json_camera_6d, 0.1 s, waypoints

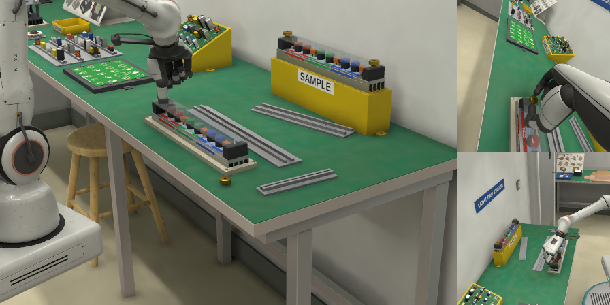R -168 -136 1921, 4 90 43, -4 -43 90, 15, tips 24 41 154, 24 92 156, 9 62 105, -14 57 94, -30 56 84. Base. Camera 688, -3 -92 -39
{"arm": {"position": [-0.168, -0.136, 1.921], "rotation": [-0.998, 0.056, -0.015, -0.038, -0.430, 0.902], "gripper": 0.015, "thumb": [0.024, 0.041, 0.154], "index": [0.024, 0.092, 0.156], "middle": [0.009, 0.062, 0.105], "ring": [-0.014, 0.057, 0.094], "little": [-0.030, 0.056, 0.084]}, "base": [0.000, 0.000, 0.000]}

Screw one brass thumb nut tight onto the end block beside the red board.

{"arm": {"position": [-0.168, -0.136, 1.921], "rotation": [-0.983, 0.106, -0.150, -0.181, -0.421, 0.889], "gripper": 0.015, "thumb": [0.024, 0.041, 0.154], "index": [0.024, 0.092, 0.156], "middle": [0.009, 0.062, 0.105], "ring": [-0.014, 0.057, 0.093], "little": [-0.030, 0.056, 0.084]}, "base": [0.000, 0.000, 0.000]}
